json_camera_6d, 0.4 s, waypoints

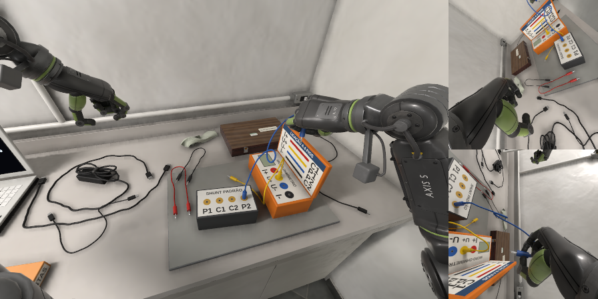R 203 -50 463, 15 15 98, -90 -39 20, 1, tips 16 35 106, 19 56 109, 7 46 62, -10 43 56, -22 42 51. L -300 -67 451, -15 68 72, -84 29 -45, 23, tips 17 -20 107, 17 -73 108, 6 -44 74, -10 -41 66, -22 -39 60. Base. Camera 1441, 0 -78 -63
{"right": {"position": [0.203, -0.050, 0.463], "rotation": [-0.411, 0.909, -0.074, -0.898, -0.390, 0.202], "gripper": 0.001, "thumb": [0.016, 0.035, 0.106], "index": [0.019, 0.056, 0.109], "middle": [0.007, 0.046, 0.062], "ring": [-0.010, 0.043, 0.056], "little": [-0.022, 0.042, 0.051]}, "left": {"position": [-0.300, -0.067, 0.451], "rotation": [0.519, 0.672, -0.528, -0.841, 0.292, -0.454], "gripper": 0.023, "thumb": [0.017, -0.020, 0.107], "index": [0.017, -0.073, 0.108], "middle": [0.006, -0.044, 0.074], "ring": [-0.010, -0.041, 0.066], "little": [-0.022, -0.039, 0.060]}, "base": [0.000, 0.000, 0.000]}

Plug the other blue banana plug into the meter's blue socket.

{"right": {"position": [0.263, -0.059, 0.416], "rotation": [-0.679, 0.620, -0.392, -0.733, -0.593, 0.332], "gripper": 0.000, "thumb": [0.019, 0.047, 0.100], "index": [0.022, 0.045, 0.102], "middle": [0.007, 0.045, 0.063], "ring": [-0.010, 0.043, 0.056], "little": [-0.022, 0.042, 0.051]}, "left": {"position": [-0.300, -0.067, 0.451], "rotation": [0.519, 0.673, -0.527, -0.841, 0.293, -0.454], "gripper": 0.024, "thumb": [0.016, -0.020, 0.107], "index": [0.017, -0.073, 0.108], "middle": [0.006, -0.044, 0.074], "ring": [-0.010, -0.041, 0.065], "little": [-0.021, -0.039, 0.060]}, "base": [0.000, -0.001, -0.001]}
